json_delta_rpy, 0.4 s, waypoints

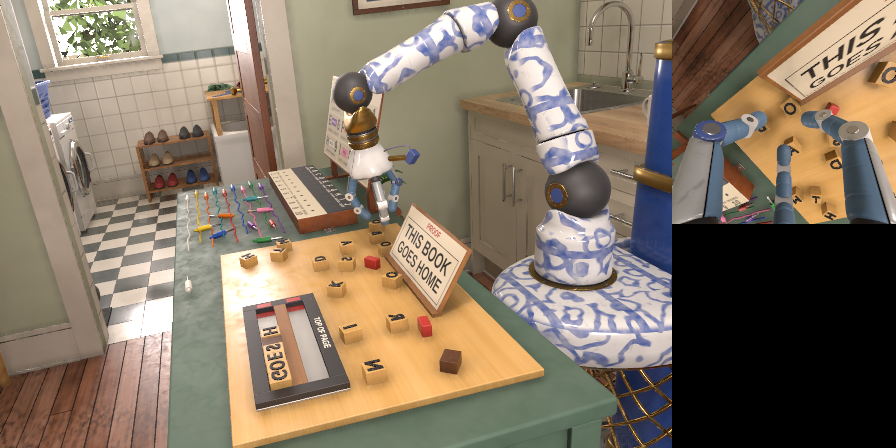R 377 -155 104, -15 -7 -99, 89 42 -17, 46, tips 0 -31 147, 26 16 147, -27 15 147. Base. Camera 645 862 480, -16 -92 -35, -97 21 -11

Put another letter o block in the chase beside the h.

{"arm": {"position": {"x": -2.9, "y": 8.3, "z": 1.4}, "rotation": {"roll": -1.5, "pitch": 2.3, "yaw": -49.5}, "thumb": {"thumb_x": 0.0, "thumb_y": -0.1, "thumb_z": 0.0}, "index": {"index_x": -0.5, "index_y": -0.8, "index_z": -0.4}, "middle": {"middle_x": -0.1, "middle_y": 0.1, "middle_z": -0.1}}, "base": {"forward": -0.2, "left": -0.2, "turn_left": 0.0}}
